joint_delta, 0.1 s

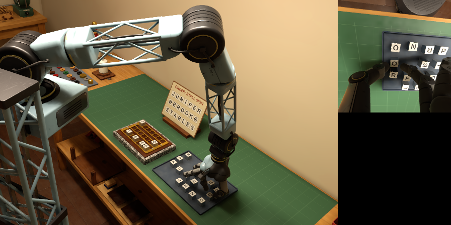R joints 69 72 16 98 -45 18 -87, 410 -507 57, 2 5 -100, 39 92 5, 28, tips 0 -26 175, 30 122 160, 0 25 179, -30 124 157. Torso joints 856. Camera -579 -743 1094, 76 34 -56, 44 -90 5

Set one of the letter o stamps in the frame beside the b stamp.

R495515493490498491503501t500500500i500504496m500500500r500500500
